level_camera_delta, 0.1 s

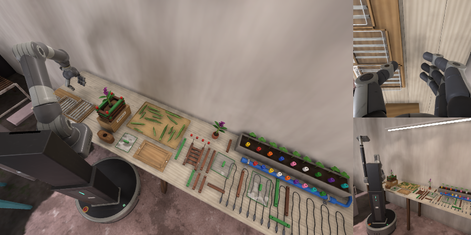R -796 1009 1033, 0 100 1, 50 0 87, 59, tips 0 -49 176, 30 35 178, 0 34 178, -30 34 178. Base. Camera 1139, 5 81 58, 100 -6 0

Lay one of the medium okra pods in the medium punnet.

R563493509500502500483t500512500i500489500m500495500r500495500 B500500500
